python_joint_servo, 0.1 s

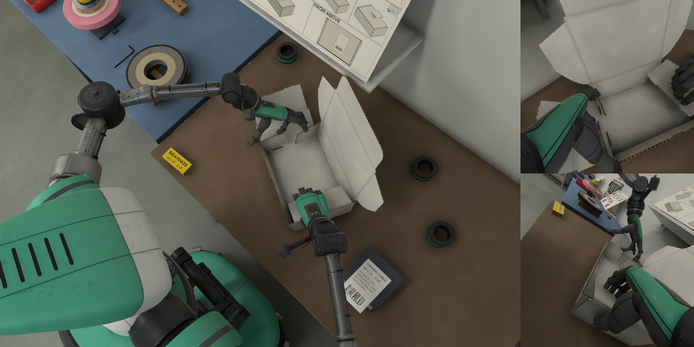R joints 58 60 -62 117 81 -45 -16, 466 -93 63, 9 16 -98, 45 88 18, 53, tips 16 11 125, 21 79 125, 4 78 126, -12 72 121, -28 75 109. L joints 88 48 -86 89 97 -51 18, 567 103 86, -28 -32 -90, -89 44 12, 96, tips 15 36 107, 21 -130 107, 4 -130 108, -13 -58 114, -31 -125 83. Torso joints 221. Base. Camera 235 -327 1183, 19 33 -92, 71 -70 -11
right.servo_j([1.014, 1.055, -1.079, 2.044, 1.412, -0.780, -0.282])
right.gripper.move(0.053)
right.move_thumb(0.016, 0.011, 0.125)
right.move_index(0.021, 0.079, 0.125)
right.move_middle(0.004, 0.078, 0.126)
right.move_ring(-0.012, 0.072, 0.121)
right.move_little(-0.028, 0.075, 0.109)
left.servo_j([1.528, 0.832, -1.499, 1.545, 1.698, -0.881, 0.317])
left.gripper.move(0.096)
left.move_thumb(0.015, 0.036, 0.107)
left.move_index(0.021, -0.130, 0.107)
left.move_middle(0.004, -0.130, 0.108)
left.move_ring(-0.013, -0.058, 0.114)
left.move_little(-0.031, -0.125, 0.083)
torso.move(0.221)
base.move(0.000, 0.000, 0.000)

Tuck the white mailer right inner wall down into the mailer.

right.servo_j([1.015, 1.052, -1.080, 2.042, 1.410, -0.784, -0.280])
right.gripper.move(0.050)
right.move_thumb(0.016, 0.013, 0.125)
right.move_index(0.021, 0.078, 0.125)
right.move_middle(0.004, 0.075, 0.125)
left.servo_j([1.526, 0.832, -1.531, 1.554, 1.722, -0.840, 0.350])
left.move_index(0.021, -0.130, 0.106)
left.move_ring(-0.012, -0.049, 0.112)
left.move_little(-0.031, -0.125, 0.084)
